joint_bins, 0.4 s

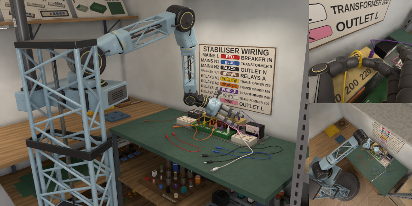R joints 33 68 12 100 43 -61 70, 737 -470 936, 39 -81 -45, -89 -45 3, 4, tips 0 -16 157, 30 95 176, 0 12 159, -30 96 176. Torso joints 706. Camera -857 -792 1505, 85 45 -29, 45 -89 -5

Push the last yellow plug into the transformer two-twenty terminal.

128 128 128 128 128 128 128 0 128 123 131 128 135 125 128 134 132 128 135 124 128
